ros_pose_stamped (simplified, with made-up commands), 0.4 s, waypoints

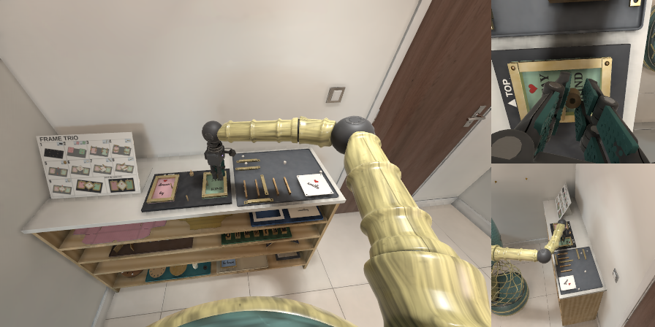R 787 18 107, -1 0 -100, -93 37 0, 17. Base. Head -9 40. Camera 134 -13 721, 75 -11 -65, -15 -99 0
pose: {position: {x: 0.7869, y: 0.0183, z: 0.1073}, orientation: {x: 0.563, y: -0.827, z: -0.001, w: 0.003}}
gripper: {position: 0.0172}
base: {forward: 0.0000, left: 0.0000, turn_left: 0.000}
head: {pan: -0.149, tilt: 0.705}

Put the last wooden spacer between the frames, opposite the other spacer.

pose: {position: {x: 0.7545, y: 0.0977, z: 0.1079}, orientation: {x: 0.734, y: -0.679, z: -0.002, w: 0.001}}
gripper: {position: 0.0000}
head: {pan: -0.147, tilt: 0.704}
